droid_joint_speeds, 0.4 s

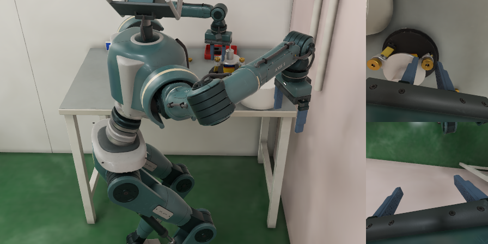R joints 4 119 15 113 124 -95 28, 331 -374 316, 0 0 -100, 0 100 0, 110. L joints 86 75 -86 107 89 -91 88, 415 380 124, 0 0 -100, -83 56 0, 36. Torso joints 300. Base. Camera -213 -1224 977, 23 79 -57, 96 -29 -2

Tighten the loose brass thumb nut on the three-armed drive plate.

[0.00, 0.00, 0.00, 0.00, 0.00, 0.00, 0.00, 0.00, -0.06, -0.01, 0.07, 0.00, -0.02, -0.03, 1.33, 0.87, -0.001, 0.000, 0.000, 0.000]
